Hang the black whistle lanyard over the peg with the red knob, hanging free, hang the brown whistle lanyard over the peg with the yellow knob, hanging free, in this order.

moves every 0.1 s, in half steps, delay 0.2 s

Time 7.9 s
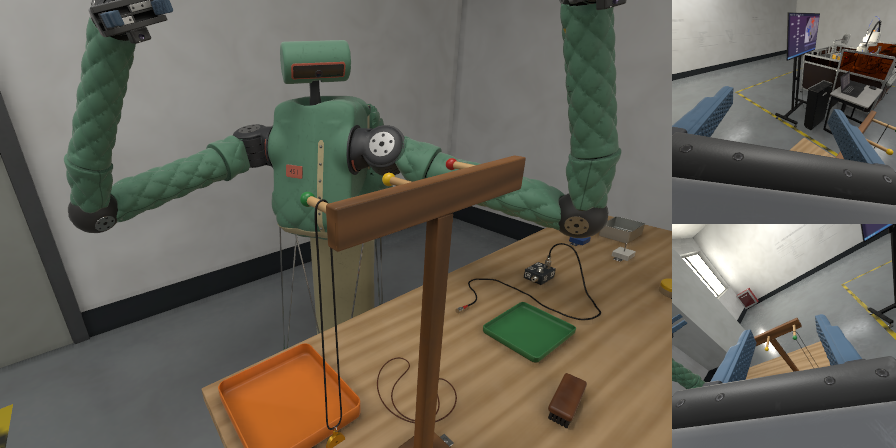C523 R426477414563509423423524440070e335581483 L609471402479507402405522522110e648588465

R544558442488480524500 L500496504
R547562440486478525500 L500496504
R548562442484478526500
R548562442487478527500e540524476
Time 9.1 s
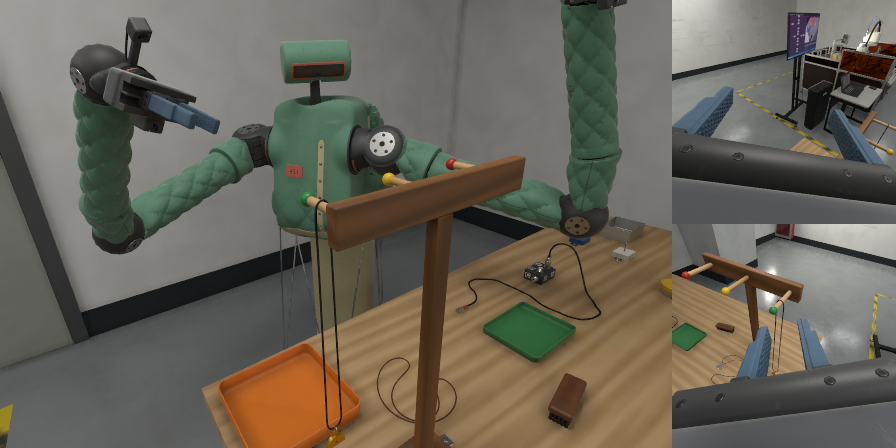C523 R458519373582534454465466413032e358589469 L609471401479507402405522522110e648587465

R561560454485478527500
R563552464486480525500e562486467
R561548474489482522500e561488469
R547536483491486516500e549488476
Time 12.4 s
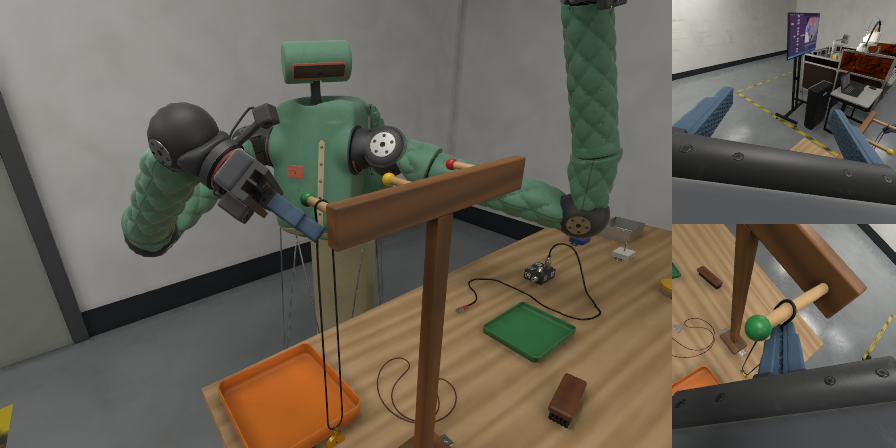C523 R493547353579553468501448415002e384585456 L609471401479507402405522522110e648587465

hold
hold
R500496504
hold
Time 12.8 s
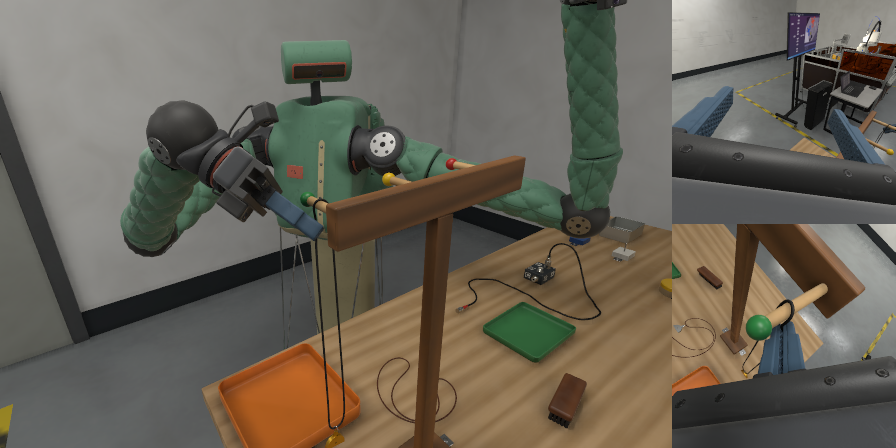C523 R492547354579553468500448415002e384585456 L609471401479507402405522522110e648587465

hold
hold
hold
R492494501495500504500
R486490497491500510500
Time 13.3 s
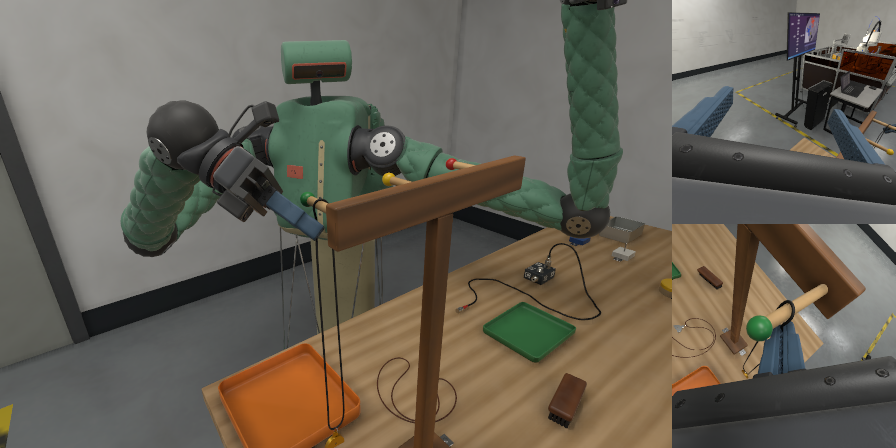C523 R493547354579553468501448415002e384585456 L609471401479507402405522522110e648587465

R482484492490500517500
R478476489485500523500
R479470491484502526500
R485466495482502524500
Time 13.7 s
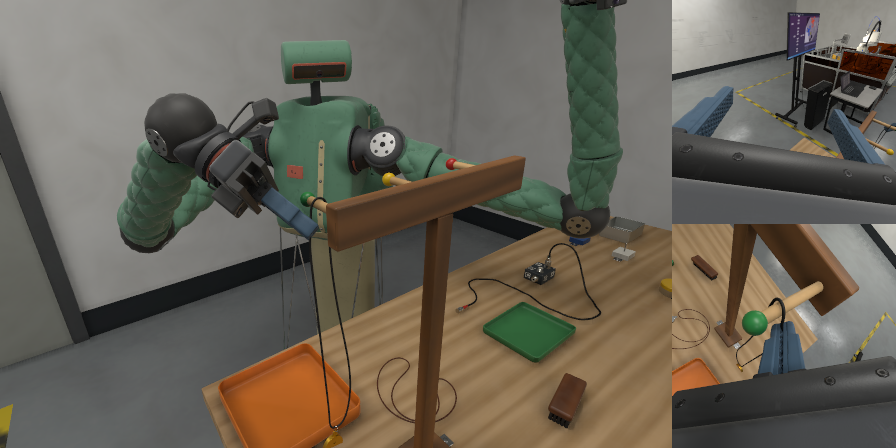C523 R490545352574558465506443418002e382578456 L609471401479507402405522522110e648587465

R494464500482500524500
R498462505484500524500
R503462512484500524500e518454491
R506468519484500524500
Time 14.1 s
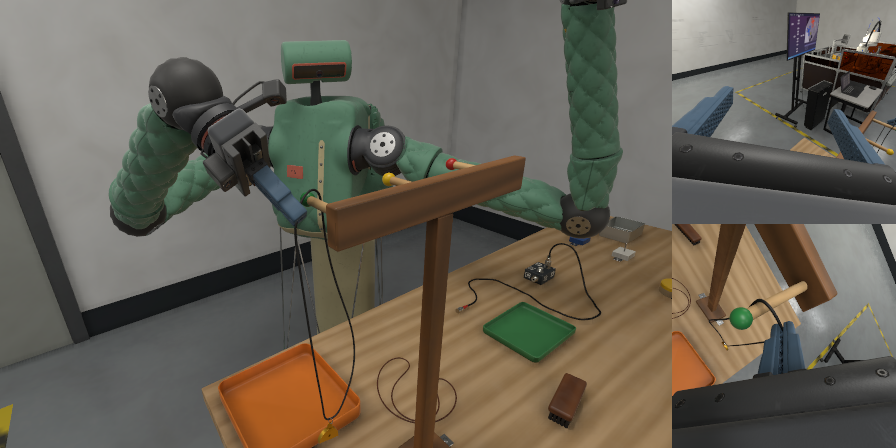C523 R487538351562565456517434427002e380566455 L609471401479507402405522522110e648587465

R506474532484500524500
R503476540485500523500
R495484541490500517500
R489492537493500509500
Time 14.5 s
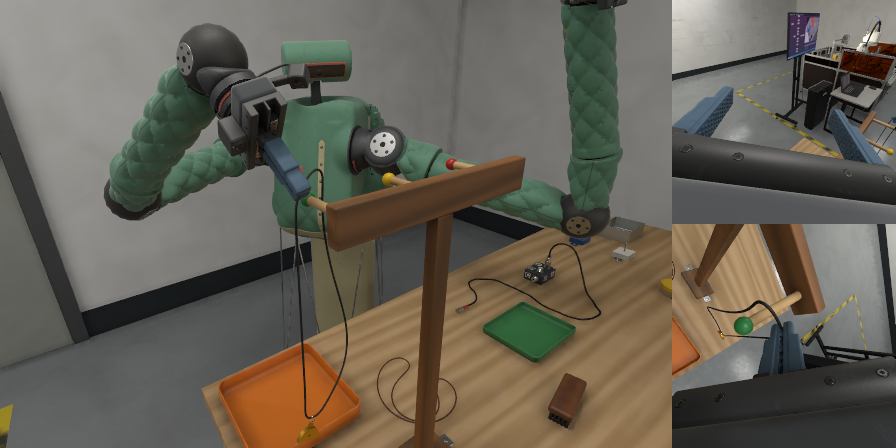C523 R489533355549569448529430435002e378557456 L609471401479507402405522522110e648587465

R485496532
R484498530
R484498530
R491496536
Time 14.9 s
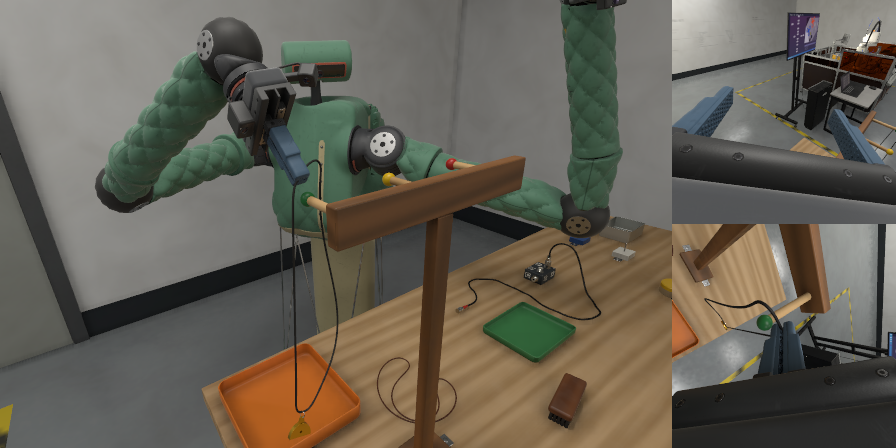C523 R487531362545570444534429438002e373557458 L609471401479507402405522522110e648587465

R512496551
R536496568
R559496578e527504487
R572496579
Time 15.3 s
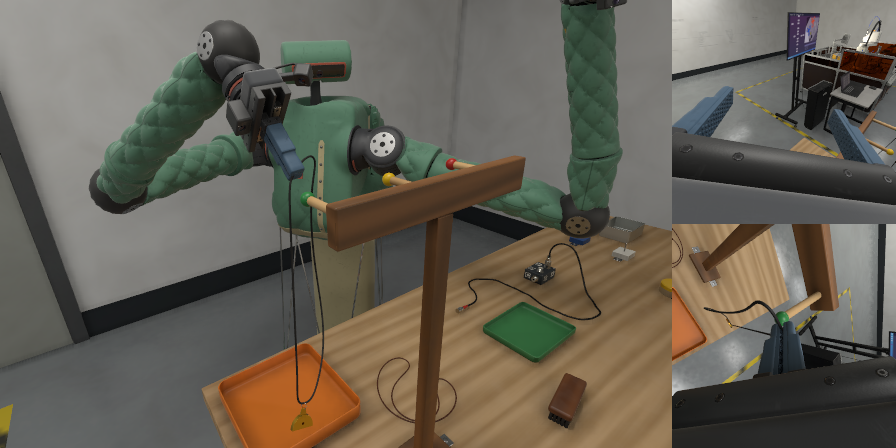C523 R487532371545570444534429438002e370557459 L609471401479507402405522522110e648587465

R581498573
R585498567
R585496563
R585494563e569488479
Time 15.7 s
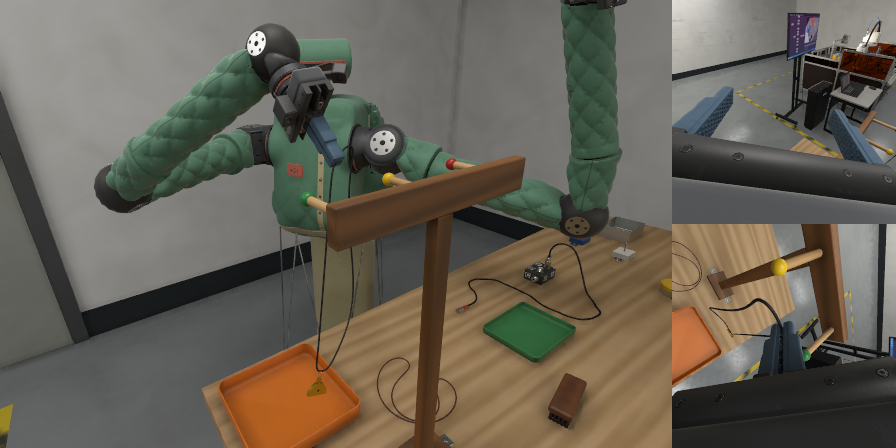C523 R504532387545570444534429438002e378555456 L609471401479507402405522522110e647587465

R585494563e574488479
R588496564e576486480
R585494561e569486483
R577500560e568490486
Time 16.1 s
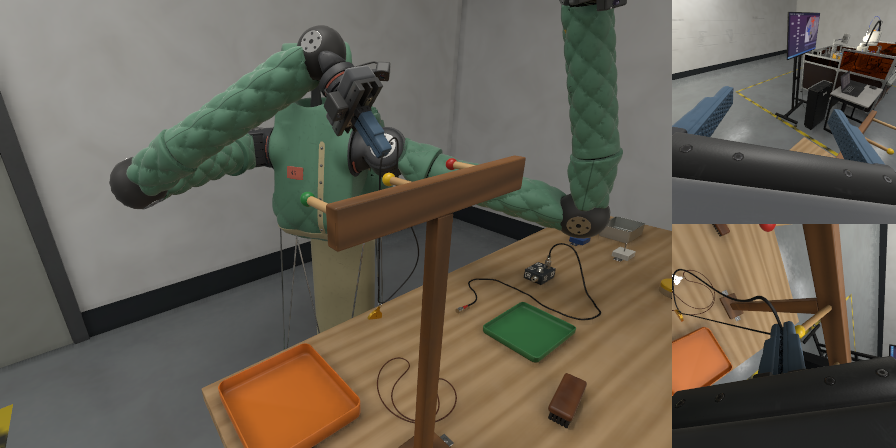C523 R523531399545570445534429438002e391551452 L609471401479507402405522522110e648587466

R556496544e552494490
R532496526
R511496511
R500498506 L495496504
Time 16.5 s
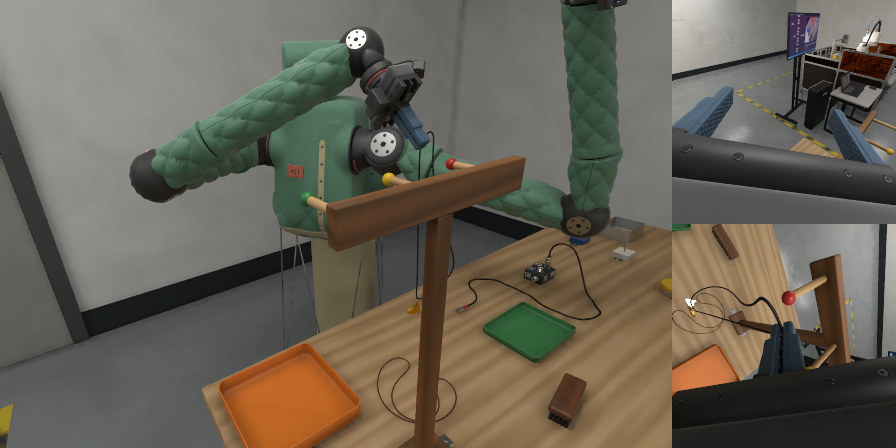C523 R538531410545570445534429438002e401548450 L609471401479507402405522522110e648587465

hold
hold
hold
hold
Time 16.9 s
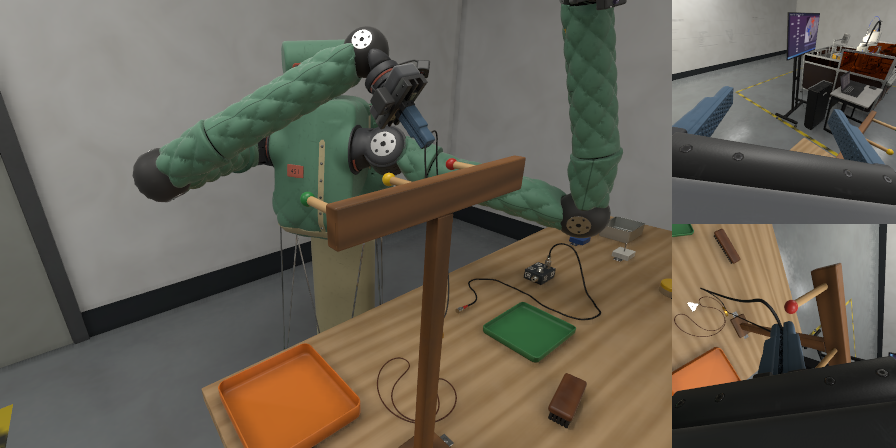C523 R539531410545570445534429438002e402548450 L608471401479507402405522522110e648587465

hold
hold
hold
hold
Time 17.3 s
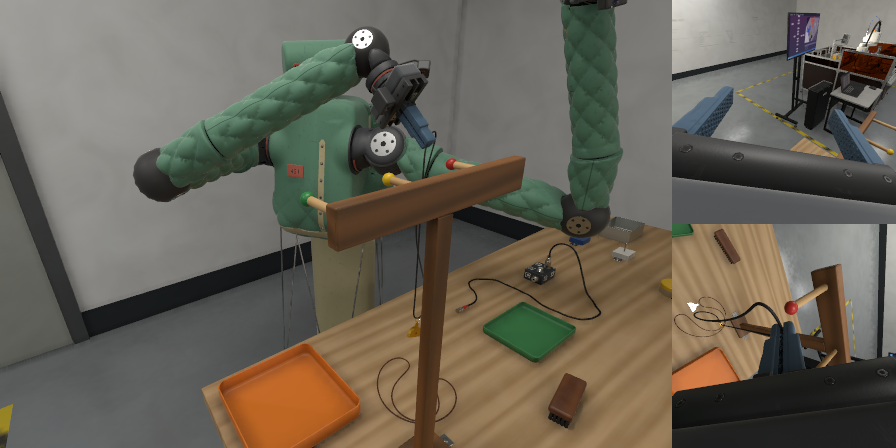C523 R539531410545570445534429438002e402548450 L609471401479507402405522522110e648587465

hold
hold
hold
hold
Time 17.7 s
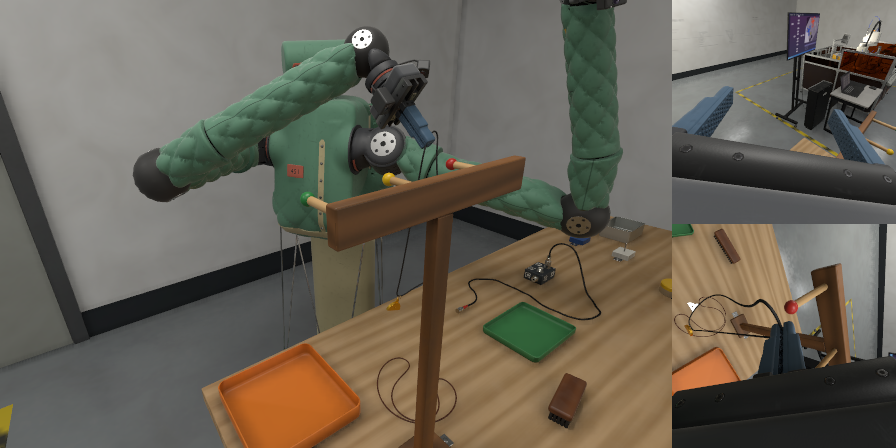C523 R539531410545570445534429438002e402548450 L609471401479507402405522522110e648587465

hold
hold
hold
hold
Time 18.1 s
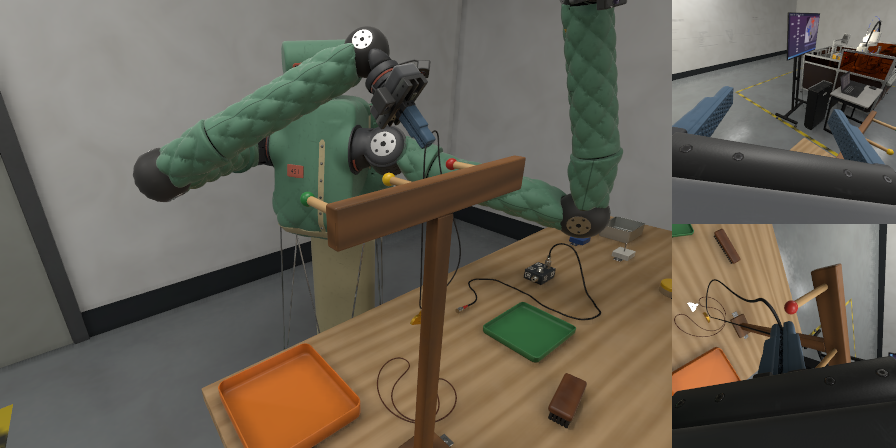C523 R539531410545570445534429438002e402548450 L609471401479507402405522522110e648587465

hold
hold
hold
hold
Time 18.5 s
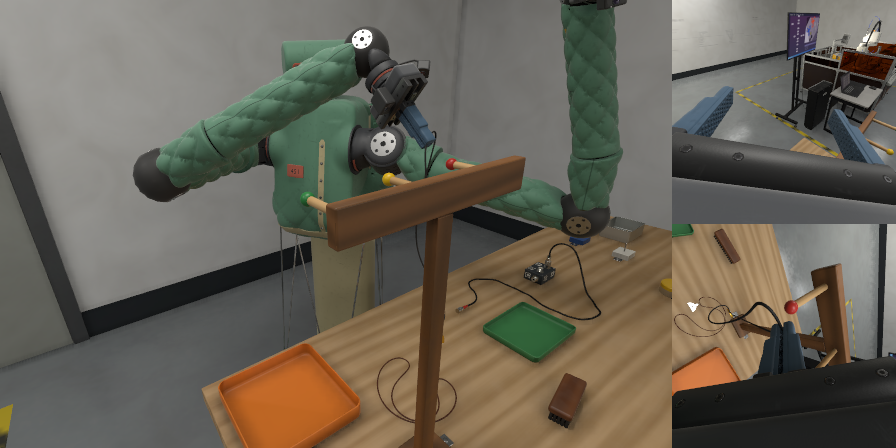C523 R539531410545570445534429438002e402548450 L609471401479507402405522522110e648587465

hold
hold
hold
hold
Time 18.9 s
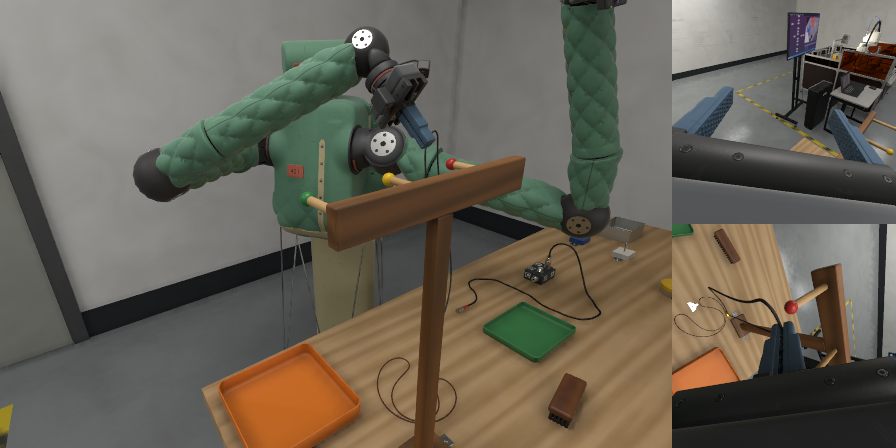C523 R539531410545570445534429438002e402548450 L609471401479507402405522522110e648587465

hold
hold
hold
hold
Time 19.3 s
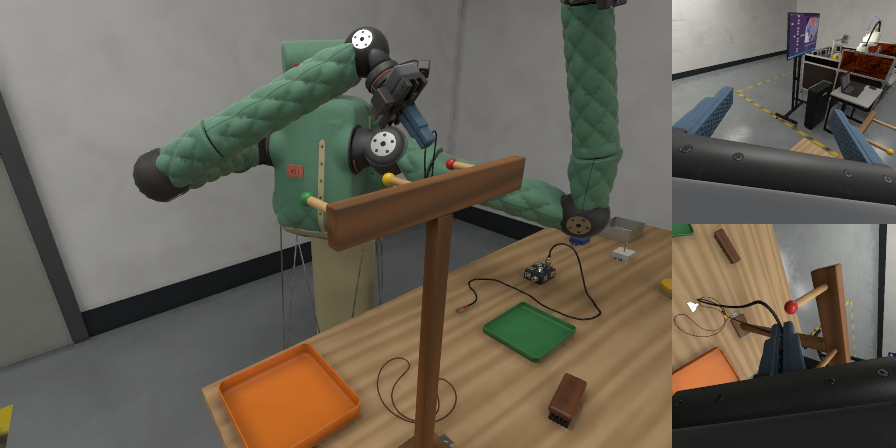C523 R539531410545570445534429438002e402548450 L609471401479507402405522522110e648587465

hold
hold
hold
hold
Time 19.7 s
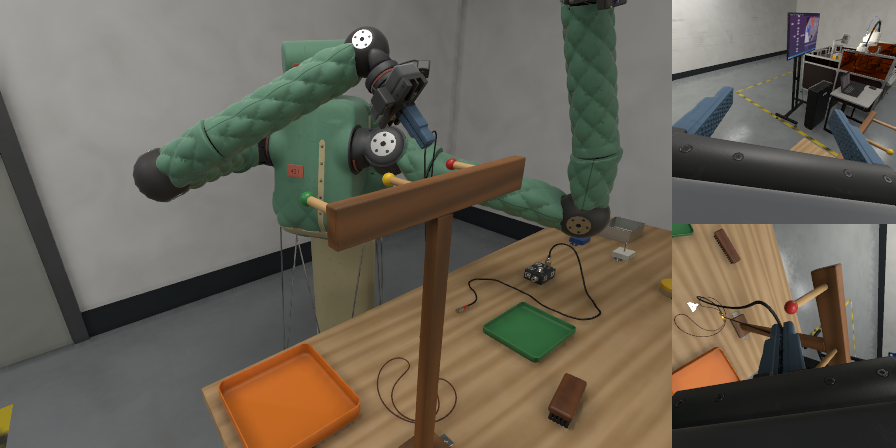C523 R539531410545570445534429438002e402548450 L609471401479507402405522522110e648587465

hold
hold
hold
hold
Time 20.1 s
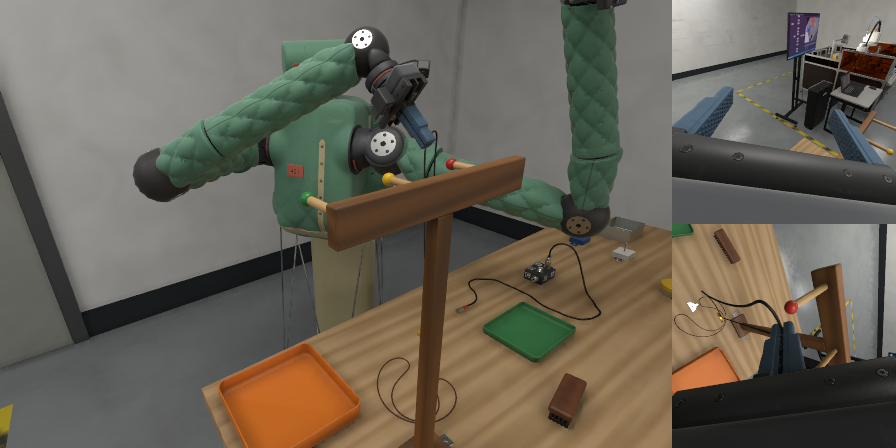C523 R539531410545570445534429438002e402548450 L609471401479507402405522522110e648587465

hold
hold
hold
hold
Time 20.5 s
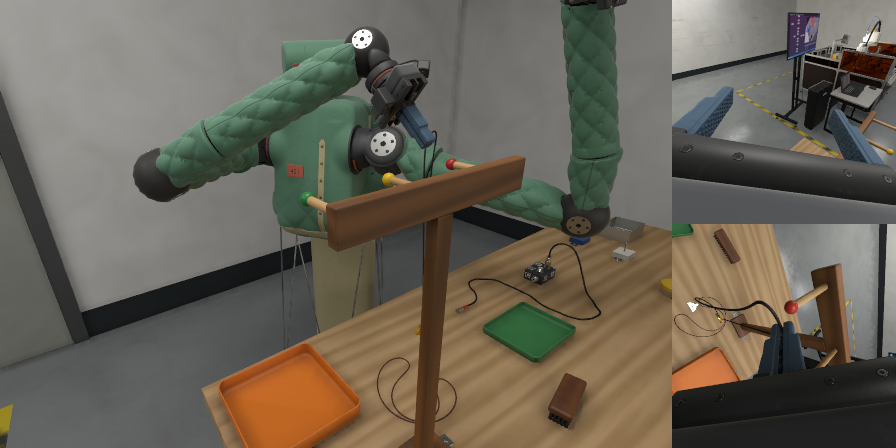C523 R539531410545570445534429438002e402548450 L609471401479507402405522522110e648587465

hold
hold
hold
hold
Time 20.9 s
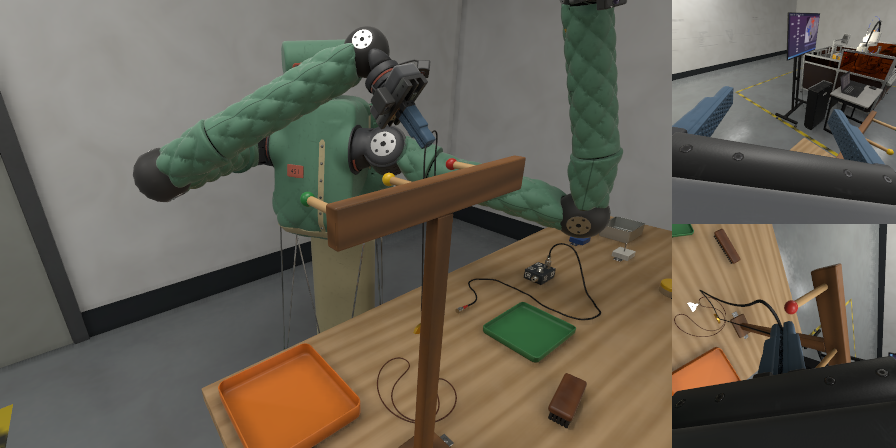C523 R539531410545570445534429438002e402548450 L609471401479507402405522522110e648587465

hold
hold
hold
hold
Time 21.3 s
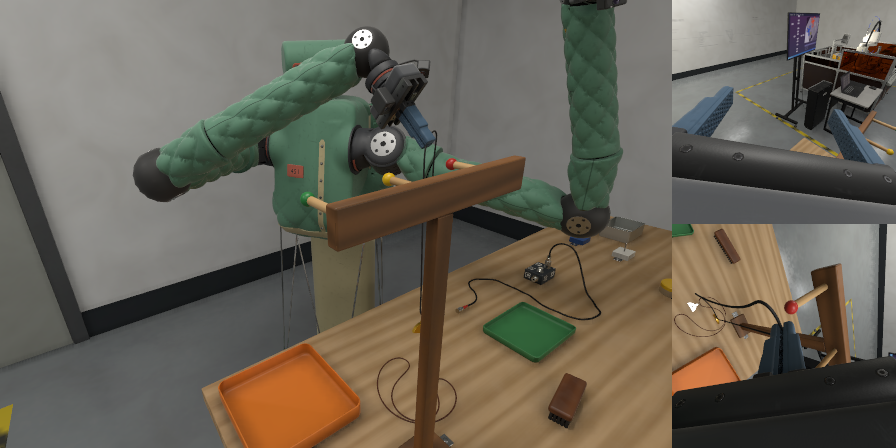C523 R539531410545570445534429438002e402548450 L609471401479507402405522522110e648587465

hold
hold
hold
hold
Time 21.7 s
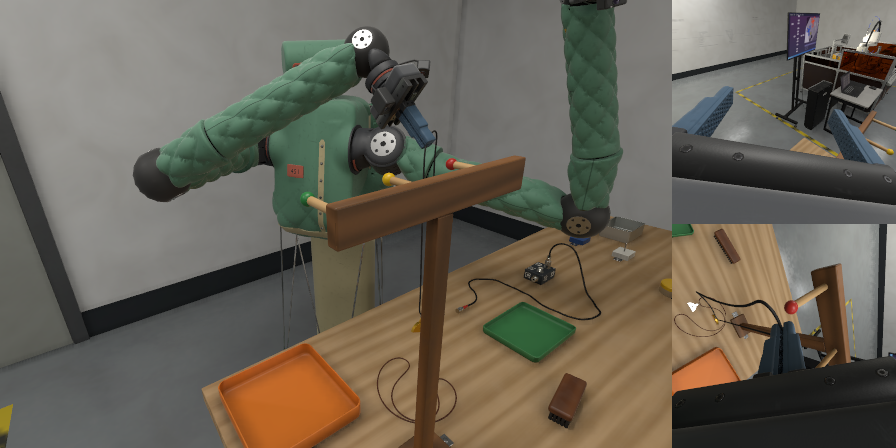C523 R539531410545570445534429438002e402548450 L609471401479507402405522522110e648587465

hold
hold
hold
hold
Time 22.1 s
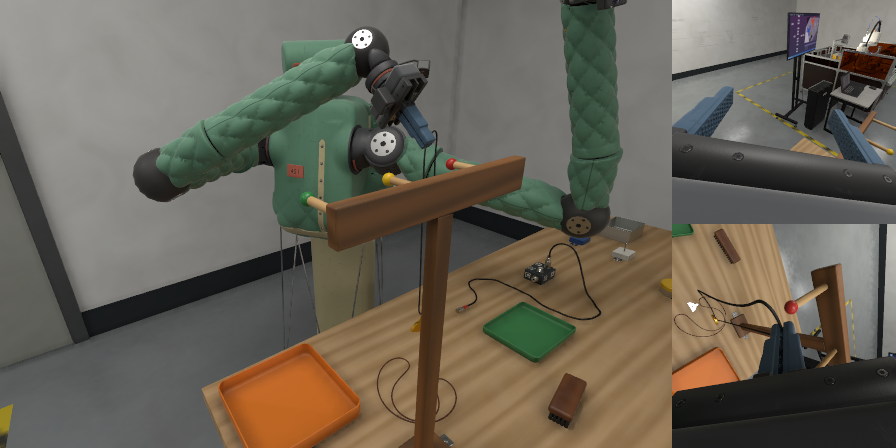C523 R539531410545570445534429438002e402548450 L609471401479507402405522522110e648587465

hold
hold
hold
hold
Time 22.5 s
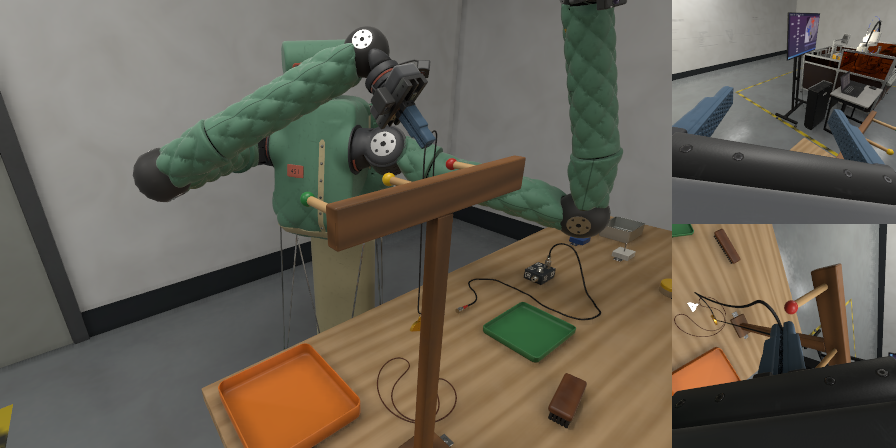C523 R539531410545570445534429438002e402548450 L609471401479507402405522522110e648587465

hold
hold
R501496497
R504496490
